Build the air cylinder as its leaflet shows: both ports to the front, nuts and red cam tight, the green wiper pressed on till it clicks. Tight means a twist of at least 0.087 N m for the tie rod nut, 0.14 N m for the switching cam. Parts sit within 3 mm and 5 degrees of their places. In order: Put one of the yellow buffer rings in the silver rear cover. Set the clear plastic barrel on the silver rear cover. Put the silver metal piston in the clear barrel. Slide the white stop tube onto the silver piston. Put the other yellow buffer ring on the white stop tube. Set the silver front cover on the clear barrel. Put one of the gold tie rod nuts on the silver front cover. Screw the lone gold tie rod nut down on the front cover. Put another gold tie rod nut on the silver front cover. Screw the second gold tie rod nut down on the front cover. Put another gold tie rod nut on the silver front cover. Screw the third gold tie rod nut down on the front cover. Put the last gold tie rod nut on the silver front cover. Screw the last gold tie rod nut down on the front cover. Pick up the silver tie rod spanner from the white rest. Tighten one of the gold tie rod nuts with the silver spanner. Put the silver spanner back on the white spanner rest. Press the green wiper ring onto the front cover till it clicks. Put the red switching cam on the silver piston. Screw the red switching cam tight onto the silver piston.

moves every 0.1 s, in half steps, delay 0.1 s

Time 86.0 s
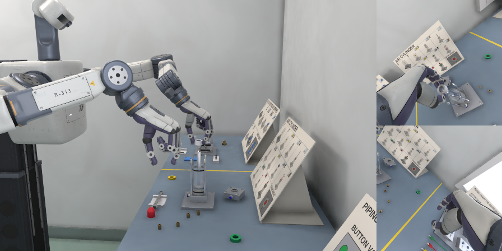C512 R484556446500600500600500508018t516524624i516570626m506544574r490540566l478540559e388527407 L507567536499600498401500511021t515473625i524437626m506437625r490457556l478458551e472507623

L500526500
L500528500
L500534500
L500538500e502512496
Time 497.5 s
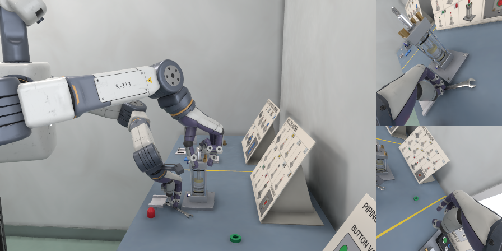C512 R507556440500600500591500541012t515528624i516566626m507544574r490540566l478539560e427514371 L485618522502600504448504415000t515456624i524449625m507450625r490459562l479460556e444548574

L500480500r500500497l500500498
L500488500t501489496r500499498
Lt501488496i498506498m499506497r499499498l500499498
hold
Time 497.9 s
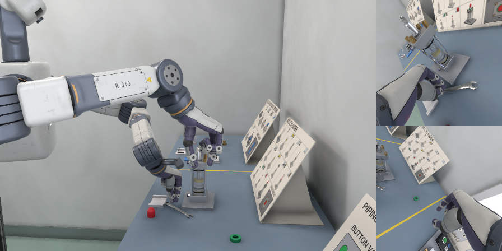C512 R507556440500600500591500542012t515528624i516566626m507544574r490540566l478539560e427514371 L485614522502600504448504415000t515456624i524450625m507450625r491459559l479460553e445546574

Lt501489496i498505498m499505497r500499499l500499499
Lt501491497m500505498
Lt501490497r500499500
Lt501490496
Lt501491497i499504499m499504498
Lt501492497r500500501l500500501
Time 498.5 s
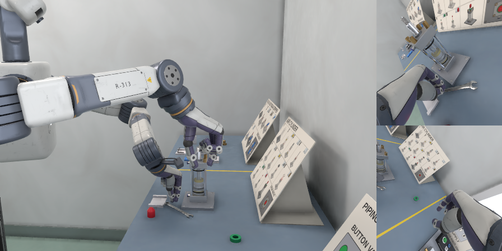C512 R507556440500600500591500542012t515528624i516566626m507544574r490540566l478539560e427514371 L485614522502600504448504415000t515456624i524449626m506450626r490458557l478459552e445546574

Li499505498
Li499504498l500501501
Li499504498r500500501l501501501
Lt501490496i498505498m500505497
Lt501489496i498506498r500500499l501500500
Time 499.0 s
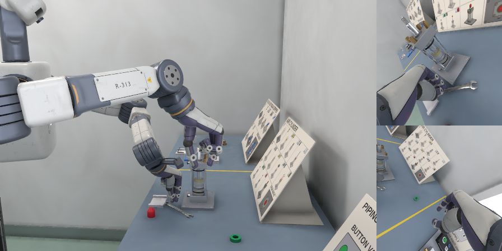C512 R507556440500600500591500542012t515528624i516566626m507544574r490540566l478539560e427514371 L485614522502600504448504415000t515456624i524449626m506450625r490458559l479460554e445546574

L500504500t501488496l500499499
L500508500t501489496
L500516500t501490497i499505498
L500520500t501491497m500504498
L500522500
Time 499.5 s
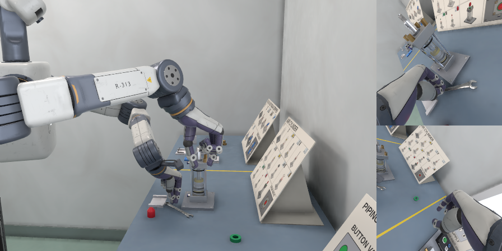C512 R507556440500600500591500542012t515528624i516566626m507544574r490540566l478539560e427514371 L485617522502600504448504415000t515456624i524449626m506450625r490458558l478459553e444547574

L500518500t501492497
L500510500
Lr500500501
Lt501491497
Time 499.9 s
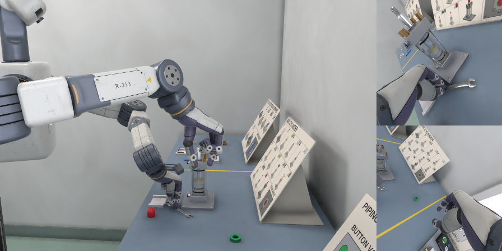C512 R507556440500600500591500542012t515528624i516566626m507544574r490540566l478539560e427514371 L485619522502600504448504415000t515456624i524449625m506450625r490458559l478459553e444549574

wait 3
Lt501493497i499503498m500503498l501501501
Lt500501499i500496500m500496499r500500502l501502502
Lt500512500i500489500m500488500l500500503
Lt500516501i501487501m500485501r500503504l500501503
Li500489500m500489501r500502504
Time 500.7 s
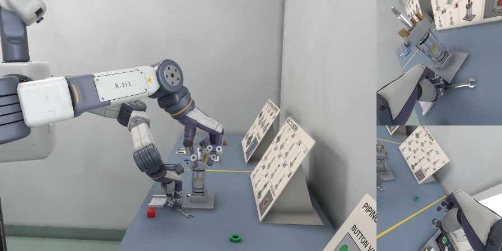C512 R507556440500600500591500542012t515528624i516566626m507544574r490540566l478539560e427514371 L485619522502600504448504415000t515459624i524445625m506445625r490458560l479460555e444549574

Lm500495500r500501505l500500502
Lr500500502l500500502
Lr500500502
Ll500500502
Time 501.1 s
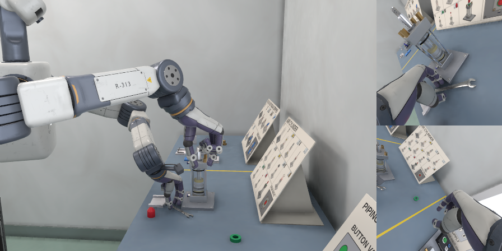C512 R507556440500600500591500542012t515528624i516566626m507544574r490540566l478539560e427514371 L485619522502600504448504415023t515472625i524434625m506434625r490460566l478461559e444549574

Ll500500501
hold
L500496500
L500490500
L500480500
L500476500
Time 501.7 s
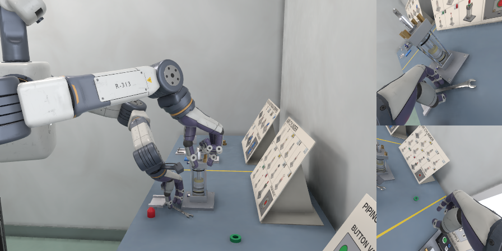C512 R507556440500600500591500542012t515528624i516566626m507544574r490540566l478539560e427514371 L485618522502600504448504415024t515472625i524434625m506434625r490460566l478461559e444548574

L500476500
L500482500
hold
L501496502
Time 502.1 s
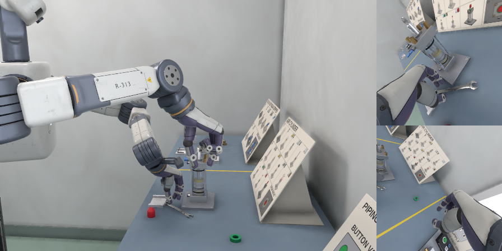C512 R507556440500600500591500542012t515528624i516566626m507544574r490540566l478539560e427514371 L485614522502600504448504415024t515472625i524434625m506434625r490460566l478461559e445547575

hold
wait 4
L500498500500504500500
L502496499500510500500
L502492499500522500500e503480515
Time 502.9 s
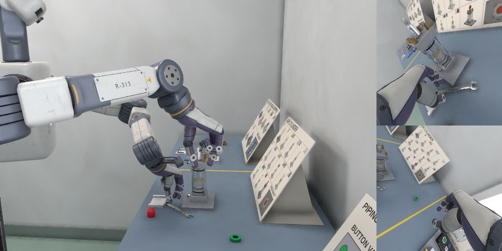C512 R507556440500600500591500542012t515528624i516566626m507544574r490540566l478539560e427514371 L485613522502600504446504416024t515472625i524434625m506434625r490460566l478461559e445546575

L503488498500530500500
L503486498499536498500
L503486498499536498500
L503488501500530500500
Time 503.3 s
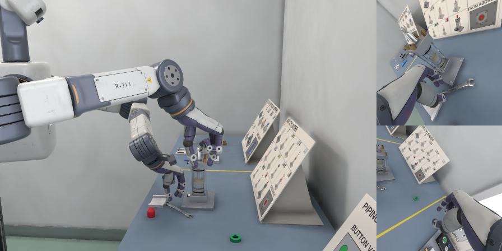C512 R507556440500600500591500542012t515528624i516566626m507544574r490540566l478539560e427514371 L486611522504600503429505430024t515472625i524434625m506434625r490460566l478461559e445541580

L502492499500520500500
L500496500
L500500500500504500500
L500500500
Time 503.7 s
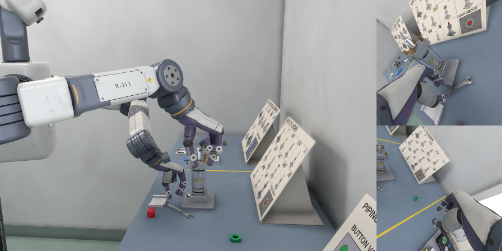C512 R507556440500600500591500542012t515528624i516566626m507544574r490540566l478539560e427514371 L486610522504600503423505437024t515472625i524434625m506434625r490460566l478461559e445540582

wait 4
L500506500
L500514500
L498528501498500501500
L497536499e498512497
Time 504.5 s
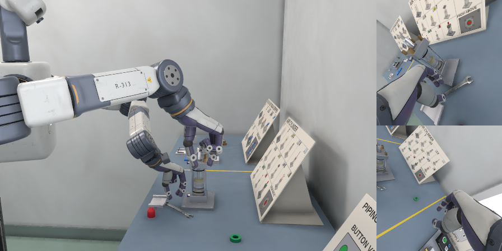C512 R507556440500600500591500542012t515528624i516566626m507544574r490540566l478539560e427514371 L486611522504600503422505437024t515472625i524434625m506434625r490460566l478461559e444541582

L498540501
L500534500
L500526500
L500516500
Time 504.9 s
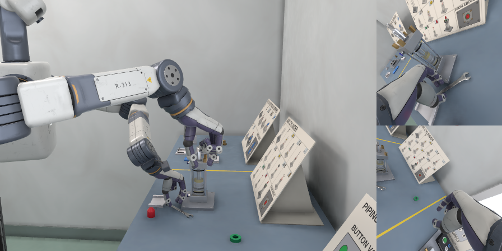C512 R507556440500600500591500542012t515528624i516566626m507544574r490540566l478539560e427514371 L486618522503600502422504437024t515472625i524434625m506434625r490460566l478461559e444544581

hold
L500504500500502500500
Li500497501
Lt500493500i500502501m500505500
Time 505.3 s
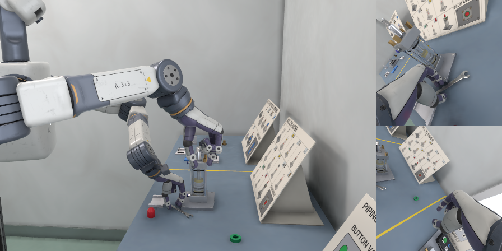C512 R506556440500600500591500542012t515528624i516566626m507544574r490540566l478539560e427514371 L485619522503600502422504437022t515472625i524436625m506434625r490460566l478461559e444545581

Li500503501
Lt500493499i500504500m500505500
Lt499494500i500506500m500505500
Lt499495500i500506500m500505500
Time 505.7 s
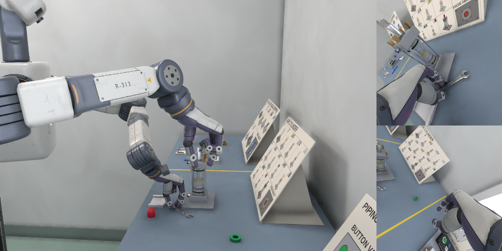C512 R507556440500600500591500542012t515528624i516566626m507544574r490540566l478539560e427514371 L485620522503600502422504438010t516465625i523440625m506439625r490460566l478461559e444545581

Lt500495500i500505500m500505500
Lt500494500i500506500m500505500
Li500506500m500505500
Lt500496499i500502499m500502499
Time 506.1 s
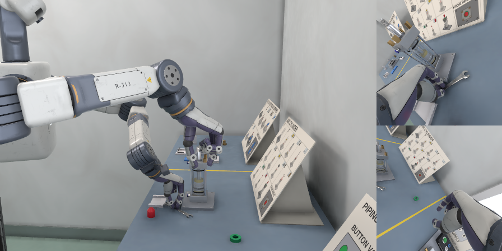C512 R507556440500600500591500542012t515528624i516566626m507544574r490540566l478539560e427514371 L485619522503600502422504438000t515459625i524446626m507445626r490460566l478461559e444545581

Lt501492496i499503497m499504497r500499498l501500499
L500498500t501488494i498505496m499506496r500500497l501500497
L500496500t502487495r500500497
L500488500t502492497i499504498m500504498r500500497l500500498
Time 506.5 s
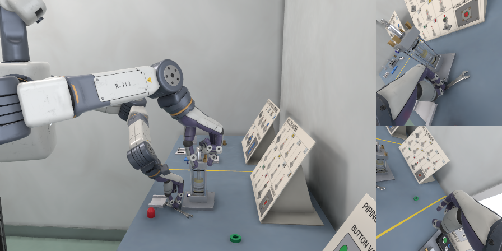C512 R507556440500600500591500542012t515528624i516566626m507544574r490540566l478539560e427514371 L485619522503600502422504438000t515455623i523448625m506447624r490460564l479461557e444544581

L500480500t502491497r500500497l500500498
L502476499t502490496i499506498m500505498r500500497l500500498
L500478500t502489496r500500497l500499498
L500484500r500500497l500499498
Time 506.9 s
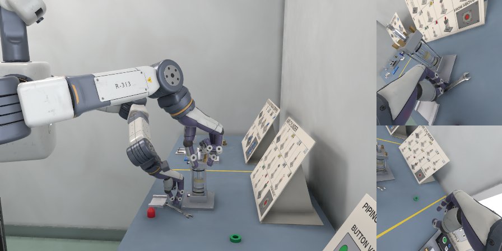C512 R507556440500600500591500542012t515528624i516566626m507544574r490540566l478539560e427514371 L486616522503600502422504438000t515454623i524447625m506447624r491460561l479460555e444543582

Ll500499498
Lr499499498l500499498
Ll500499498
hold
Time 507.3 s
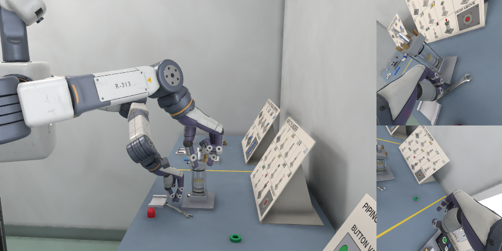C512 R507556440500600500591500542012t515528624i516566626m507544574r490540566l478539560e427514371 L486614522503600502422504438000t515454623i524448625m506447625r490459557l478458551e444542582

Lr500499499
hold
Lr500498499
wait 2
L500504500
L500510500
L500518500
L500522500
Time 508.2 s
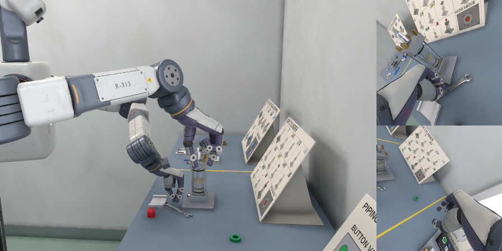C512 R507556440500600500591500542012t515528624i516566626m507544574r490540566l478539560e427514371 L486615522503600502422504438000t515454623i524448625m506447625r490457556l478458551e444543582

L499520498
L500516500e501502494
L500508500
hold
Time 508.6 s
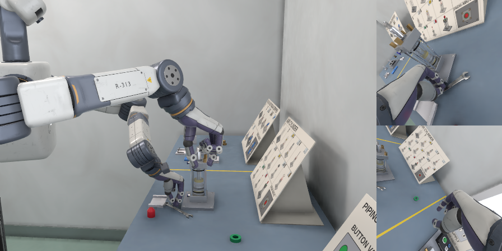C512 R507556440500600500591500542012t515528624i516566626m507544574r490540566l478539560e427514371 L486619522503600502422504438000t515454623i524448625m506447625r490457556l478458551e444544581

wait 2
Lt501492497i499504499m499504498l500500501
Lt501503500i500497500m500497500r500502503l501502502
Lt500514501i501489501m500490500r500502507l501502504
Lt500518501i500489500m500488501r500501505l501502507
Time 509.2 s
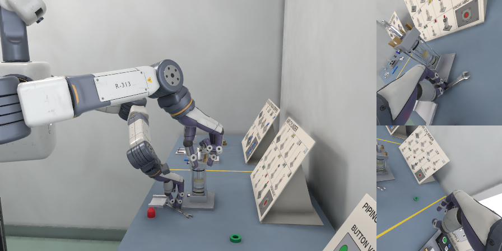C512 R507556440500600500591500542012t515528624i516566626m507544574r490540566l478539560e427514371 L486619522503600502422504438000t515458623i524443625m506443625r490459559l479460553e444544581

Li500490500r500500503
Lr500500502
Lr500500502l500500502
Lr500500502
